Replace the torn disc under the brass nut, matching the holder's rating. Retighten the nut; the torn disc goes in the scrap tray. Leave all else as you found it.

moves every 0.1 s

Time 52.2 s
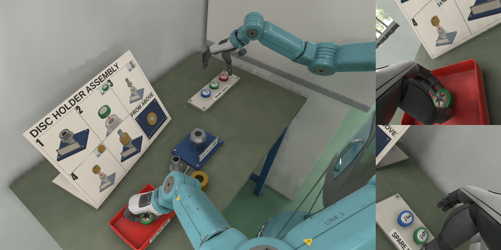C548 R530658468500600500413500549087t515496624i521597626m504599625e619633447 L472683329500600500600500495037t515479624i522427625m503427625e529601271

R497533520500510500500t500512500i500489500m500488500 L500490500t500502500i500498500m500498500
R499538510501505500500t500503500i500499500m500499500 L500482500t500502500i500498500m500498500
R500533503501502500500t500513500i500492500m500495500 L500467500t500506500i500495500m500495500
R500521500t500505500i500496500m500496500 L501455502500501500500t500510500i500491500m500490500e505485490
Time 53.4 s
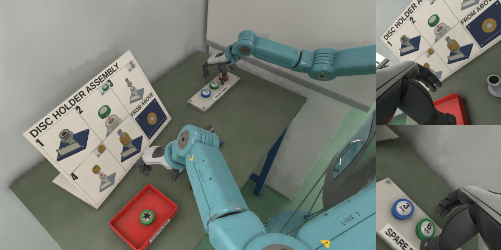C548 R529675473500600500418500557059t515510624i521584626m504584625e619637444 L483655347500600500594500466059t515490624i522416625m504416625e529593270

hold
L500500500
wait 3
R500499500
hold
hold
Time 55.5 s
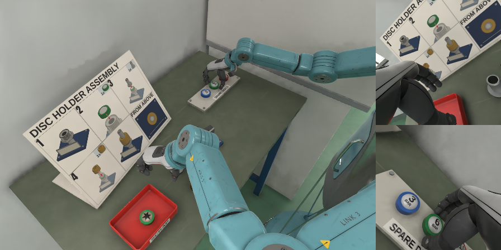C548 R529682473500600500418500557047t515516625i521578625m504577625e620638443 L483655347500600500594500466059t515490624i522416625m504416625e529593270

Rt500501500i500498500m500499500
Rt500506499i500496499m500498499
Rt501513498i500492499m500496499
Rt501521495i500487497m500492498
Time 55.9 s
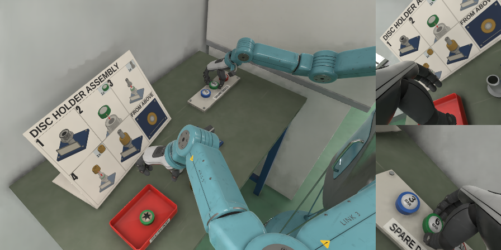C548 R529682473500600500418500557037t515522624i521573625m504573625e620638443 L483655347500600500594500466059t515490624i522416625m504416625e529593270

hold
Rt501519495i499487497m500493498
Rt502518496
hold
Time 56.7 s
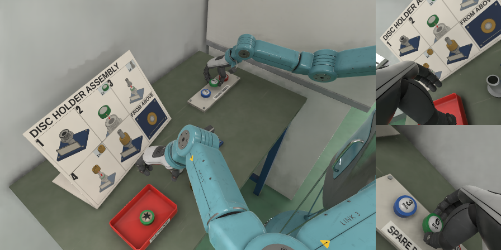C548 R529678473500600500418500557035t515522624i521573625m504572625e620638444 L483655347500600500594500466059t515490624i522416625m504416625e529593270

R498456493500499500500
R495456481500496500500
R492465466500493500500
R489477455500491500500
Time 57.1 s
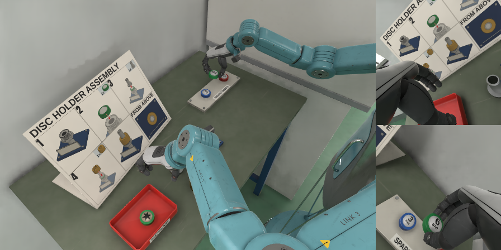C548 R527661465500600501415499553035t515522624i521573625m504572625e617634444 L483655347500600500594500466059t515490624i522416625m504416625e529593270

R488487449499491499500
R488495447499490499500e489499484
R487498447500490500500e490499485
R487500447500490500500e490495489
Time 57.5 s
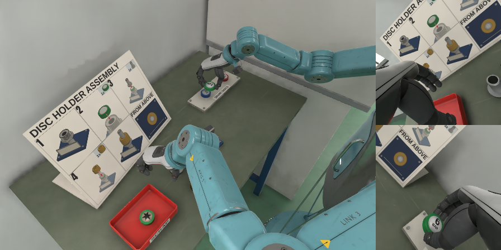C548 R521658440500600500408500538035t516522624i521573625m504572625e612634437 L483655347500600500594500466059t515490624i522416625m504416625e529593270

R487500446500490500500e490488494
R487499447499490500500e489483497
R487500447499489500500e486481495
R488500447499489500500t500519496e485480492
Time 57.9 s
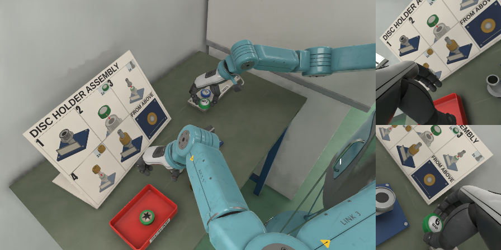C548 R515658417500600500403500523035t516522624i521573625m504572625e607627435 L483655347500600500594500466059t515490624i522416625m504416625e529593270

R488500447499490500500e484477488
R488501449500490500500e483476484
R489503453500491500500e484478481
R492507467499494500500e490485486
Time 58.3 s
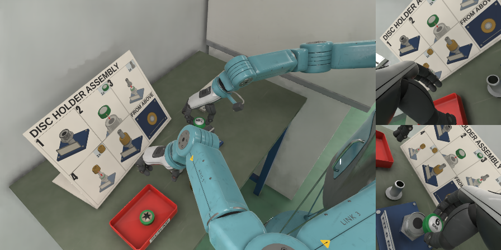C548 R511658398501600501401501511035t515522624i521573625m504572625e600618428 L483655347500600500594500466059t515490624i522416625m504416625e529593270

R496510483499497501500e496492494
R499508495
hold
hold
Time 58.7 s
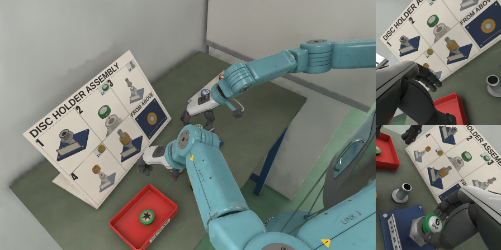C548 R510661393500600500400500509035t515522624i521573625m504572625e599616426 L483655347500600500594500466059t515490624i522416625m504416625e529593270

hold
R501502499
R501505498e500498501
R501507499e499497502
R500506500e499497502
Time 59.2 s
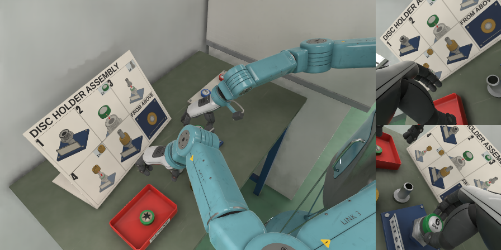C548 R510663393500600500400500509035t515522624i521573625m504572625e599615427 L483655347500600500594500466059t515490624i522416625m504416625e529593270

R500506500e499498501
R500505500e500497500
hold
hold
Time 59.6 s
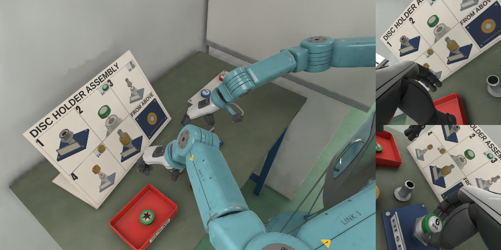C548 R510665393500600500400500508035t515522624i521573625m504572625e599614427 L483655347500600500594500466059t515490624i522416625m504416625e529593270

hold
hold
Rt501515497i500491499m500496500 Lt501496500i500503500m500503500
Rt500505499i500497500m500499500 Li499502500m500501500
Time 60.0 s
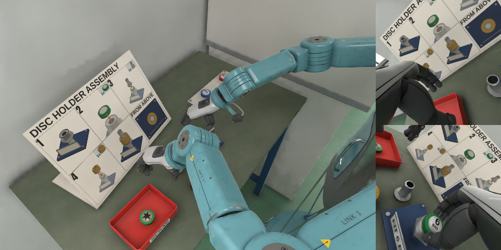C548 R510665393499600500400499508035t515522624i521573625m504572625e599614427 L483655347500600500594500466058t515490624i522417625m504416625e529593270

Rt500499500i500501500m500501500e499496501 Lt501490500i499505500m500503500
Rt500499500m500501500 Lt500498500i500503500m500503500
Rt500499500i500502500m500502500 Lt500494500i500505500
Rt500498500i500503500m500503500 Lt500502500i501500500m500502500
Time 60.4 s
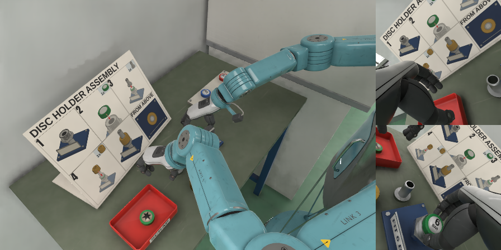C548 R510665393500600500400500509040t514519625i521575625m504573624e598613427 L483655347500600500594500466046t515482624i521422625m504420625e529593270

Rt500494500i500506500m500507501 Li500499500
R500500500t500488500i500511500m500512501
Rt501485499i500515500m500515500
Rt501486500i500515500m500515500 Lt500501500
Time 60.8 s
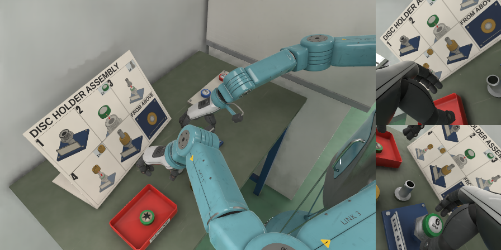C548 R510665393500600500400500509067t515506624i521589625m504588625e598613427 L483655347500600500594500466049t515485624i521421625m504420625e529593270

Ri500508500m500509500
hold
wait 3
R500499500
R500497500e499495501 L500500501
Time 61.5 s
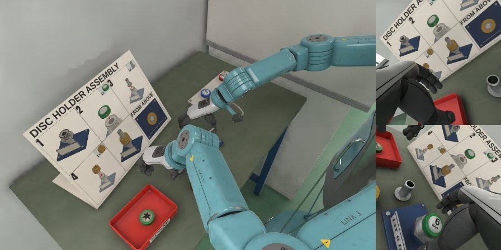C548 R510665393500600500400500509079t515500625i521594625m504594625e598613427 L483655347500600500594500466050t515485624i521421625m504420625e529593270

R500492500e498491502 L502499505500501500500
R500485502 L504499512500503500500
R503477512500501500500 L508499523500506500500
R505473524500503500500 L512501532500508500500
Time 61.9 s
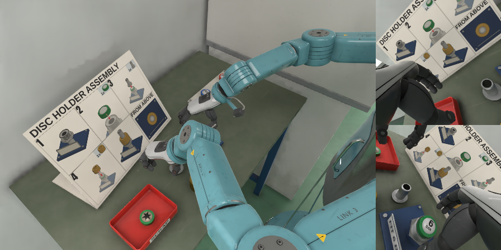C548 R510659395500600500400500509079t515500625i521594625m504594625e598609430 L485655352500600500592500461050t515485624i521421625m504420625e528593273

R508480537500505500500 L514505538500509500500
R510489546500506499500 L514511539500510500500e489500528
R511494550500507499500 L512520532500508500500e491503526
R511496550500507500500 L508525523500506500500
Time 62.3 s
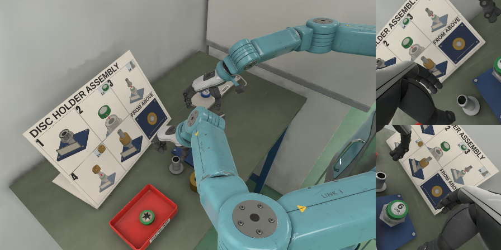C548 R515653413500600500402500518079t515500625i521594625m504594625e604606442 L491660368500600500586500449050t515485624i521421625m504420625e523593285

R511496550500507500500 L505523512
R511496550500507500500 L502516504
R511496550500507500500 L500508501
R511496550500506499500 L500503500
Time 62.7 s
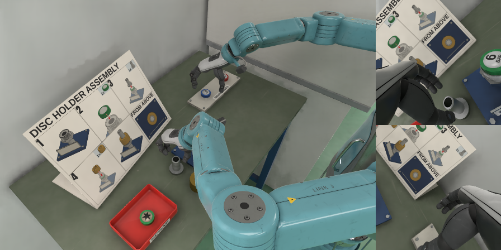C548 R519651432500600500404500527079t515500625i521594625m504594625e612607453 L492667371500600500585500447050t515485624i521421625m504420625e522597289

R511496551500506499500
R511496550500507500500
R511496549500507500500
R510497545500506500500
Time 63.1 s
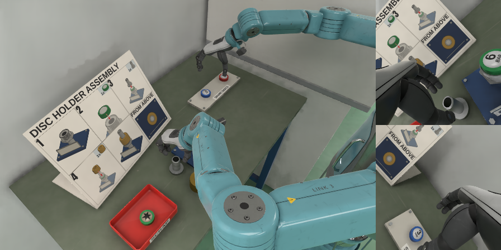C548 R524649457500600500407500537079t515500625i521594625m504594625e619606460 L492667371500600500585500447050t515485624i521421625m504420625e522597289

R507497534500505500500
R505498521501503500500
R502499510
hold
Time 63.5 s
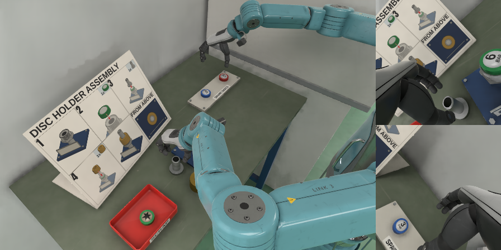C548 R527648467500600500409500541079t515500625i521594625m504594625e622606462 L492667371500600500585500447050t515485624i521421625m504420625e522597289

hold
hold
L499507500t500495500i500505500m500505500
L499515500
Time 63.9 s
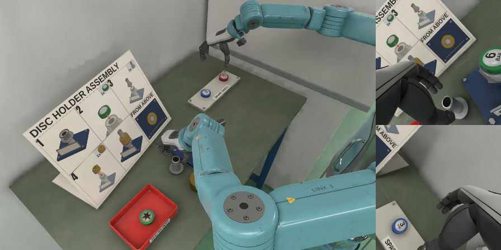C548 R527648467500600500409500541079t515500625i521594625m504594625e622605462 L492669371500600500585500447045t515483624i521423625m504423625e522597289

L499521500t500495500i500505500m500505500
L500522500t500499500i500501500m500501500
L500517500t500495499i500504499m500501499
L500510500t500499500i500502500m500502500
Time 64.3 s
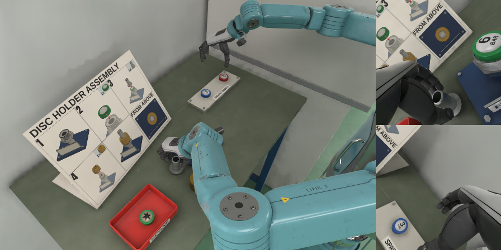C548 R527648467500600500409500541079t515500625i521594625m504594625e622606462 L491677371500600500585500447037t516479624i521428625m504426625e522601291

Lt500497500i500503500m500501500
L500501500t500491499i500506499m500503500
Lt500499500i500501500m499500500
Lt500502500i500498500m500501500
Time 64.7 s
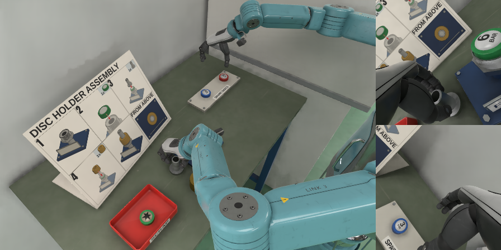C548 R527648467500600500409500541079t515500625i521594625m504594625e622606462 L492678371500600500585500447030t516475624i521431625m504428625e522602291

Lt500500501i500500501m500502501
Lt500493500i500508500m500508500
Lt500490500i500511500m500512500
Lt500494499i500504499m500502499
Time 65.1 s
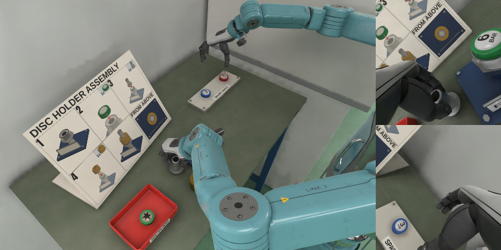C548 R527648467500600500409500541079t515500625i521594625m504594625e622606462 L492678371500600500585500447022t515472625i521435626m504435625e522602291

Lt501488496i500506497m500501498
Lt502481493i499510496m500502498
hold
Lt501483495i499513496m500505499
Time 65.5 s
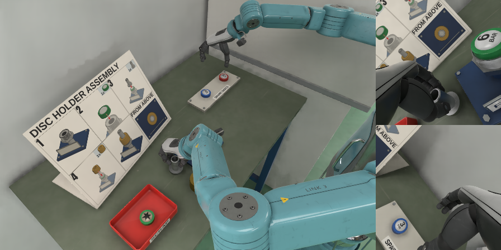C548 R527648467500600500409500541079t515500625i521594625m504594625e622606462 L492678371500600500585500447019t516469623i521434625m504434624e522602291

Lt501484495m500506498
hold
L500499500t501487496i500511497m501504499
L500492500
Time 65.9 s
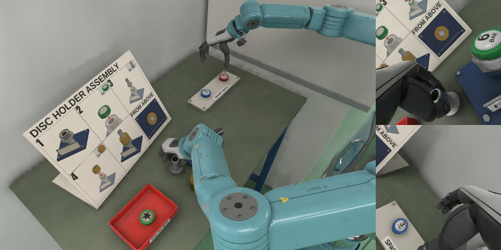C548 R527648467500600500409500541079t515500625i521594625m504594625e622606462 L492678371500600500585500447019t515469624i522434625m504435625e522602291

L500481500i499511497e500488496
L500466500e500482494
Re500497501 L501454501500501500500t501486496i499512497e501479492
L505449506500502500500t502484495i499513496m500505498e501478496
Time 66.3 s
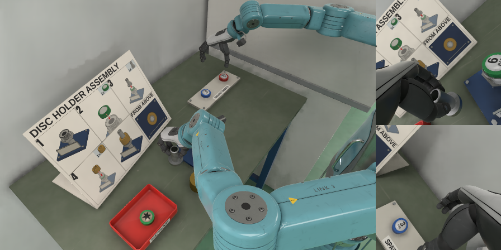C548 R527648467500600500409500541079t515500625i521594625m504594625e622605462 L492662372500600500585500447019t515469624i521435625m504435625e522596288

L510451513500504500500t502481494i499515496m500506498
L520463525500508500500t502480493i499515495
L528477535500510500500
L531490540500511500500
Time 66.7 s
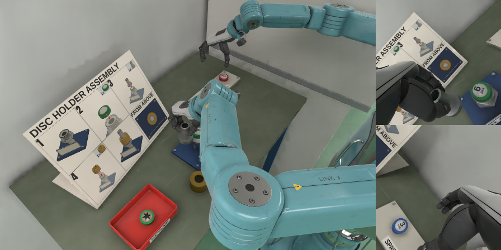C548 R527648467500600500409500541079t515500625i521594625m504594625e622605462 L501648383500600500578500437019t515469624i521435625m504435625e521589293

L530498539500511500500e496496531
L522505528500509499500e498498525
L512508515500505499500
L505506506500502500500
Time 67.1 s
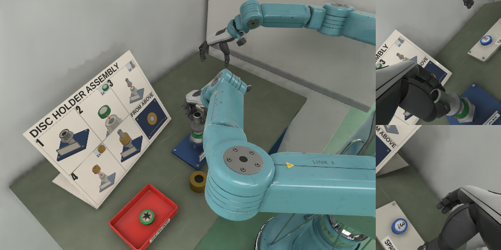C548 R527648467500600500409500541079t515500625i521594625m504594625e622605462 L509650393500600500570500429019t515469624i521435625m504435625e520588303

hold
L500500500
hold
hold
L500503500
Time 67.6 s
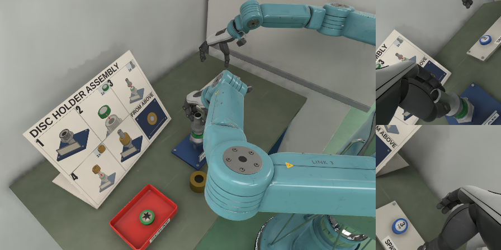C548 R527648467500600500409500541079t515500625i521594625m504594625e622605462 L510651394500600500570500429019t515469624i521435625m504435625e520589304

L501506499
L501507499
L500507500
L500507500
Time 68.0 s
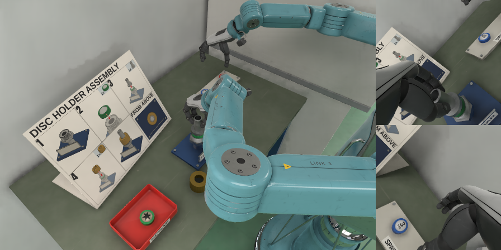C548 R527648467500600500409500541079t515500625i521594625m504594625e622605462 L510654393500600500570500429019t515469624i521435625m504435625e520590304

L500506500
hold
hold
hold
L500502500t502485495i499511496m500504498
